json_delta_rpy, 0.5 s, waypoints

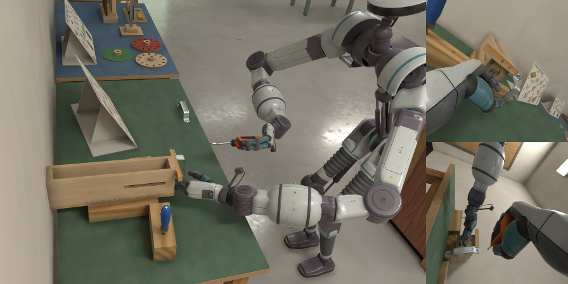R 635 88 965, 99 7 -9, -2 87 49, 36, tips 13 30 152, 29 83 155, 7 88 154. L 871 160 894, 19 -95 -26, -98 -20 0, 20, tips 21 -39 153, 29 -77 155, 6 -81 155. Base. Camera 1193 1219 1888, -29 -75 -60, -96 26 13

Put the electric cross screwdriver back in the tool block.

{"right": {"position": {"x": 14.6, "y": 3.9, "z": 0.5}, "rotation": {"roll": 0.0, "pitch": 0.4, "yaw": 0.0}, "grip": 0.17, "thumb": {"thumb_x": 5.3, "thumb_y": 37.0, "thumb_z": -11.9}, "index": {"index_x": -0.4, "index_y": -24.0, "index_z": -8.2}, "middle": {"middle_x": -0.4, "middle_y": -14.3, "middle_z": -4.4}}, "left": {"position": {"x": -0.6, "y": -7.7, "z": 1.3}, "rotation": {"roll": -0.1, "pitch": 0.0, "yaw": -0.2}, "grip": 0.16, "thumb": {"thumb_x": 0.1, "thumb_y": 0.1, "thumb_z": 0.0}, "index": {"index_x": 0.0, "index_y": 0.4, "index_z": 0.0}, "middle": {"middle_x": 0.0, "middle_y": 3.3, "middle_z": -0.8}}, "base": {"forward": 0.1, "left": -0.1, "turn_left": 0.0}}
